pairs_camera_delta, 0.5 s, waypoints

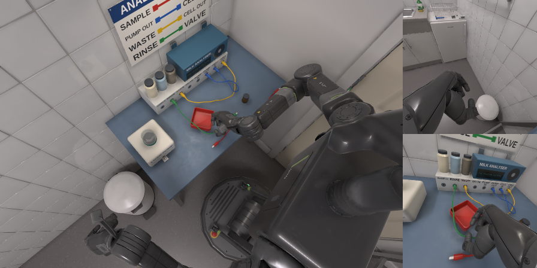R 54 -23 976, -41 45 79, -28 -89 37, 9, tips 18 30 106, 18 64 108, 6 43 74, -10 40 66, -22 39 60. L -303 274 704, -25 -21 95, 78 -62 8, 9, tips 18 -30 107, 17 -65 108, 6 -44 74, -10 -40 66, -21 -39 60. Base. Camera 958, 1 -38 -93

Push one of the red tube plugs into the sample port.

R: position x=+42 y=+36 z=+9 rotation rx=+2.7 ry=-7.2 rz=-16.1 grip=-1 thumb thumb_x=-1 thumb_y=+0 thumb_z=+0 index index_x=+0 index_y=+0 index_z=-1 middle middle_x=+0 middle_y=+0 middle_z=+0 little little_x=+0 little_y=+0 little_z=+0 | L: position x=+1 y=+0 z=+0 grip=+1 thumb thumb_x=+0 thumb_y=+1 thumb_z=+0 index index_x=+0 index_y=+0 index_z=+0 middle middle_x=+0 middle_y=+0 middle_z=+0 ring ring_x=+0 ring_y=-1 ring_z=+0 little little_x=+1 little_y=+0 little_z=-1 | base forward=+0 left=+0 turn_left=+0.0
